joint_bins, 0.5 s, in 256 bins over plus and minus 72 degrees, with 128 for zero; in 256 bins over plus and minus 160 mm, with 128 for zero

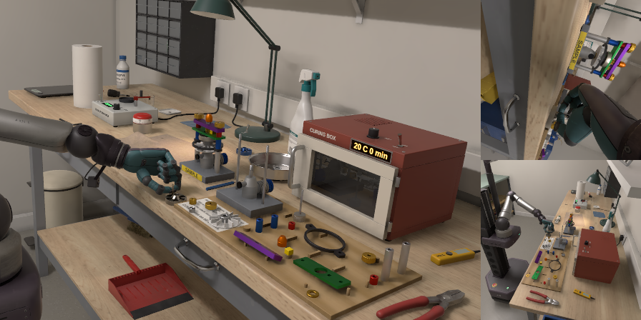R joints -100 67 -91 126 11 13 -12, 475 30 21, 23 -88 -41, 97 24 1, 0, tips 18 38 106, 19 52 108, 7 43 68, -10 42 60, -21 40 54. Torso joints 520. Base. Camera -73 -907 456, 58 75 -31, 80 -59 7

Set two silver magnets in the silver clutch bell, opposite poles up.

129 125 127 128 128 127 127 1 128 128 128 128 128 128 128 128 128 128 128 128 128 128 128 128 128 128 128
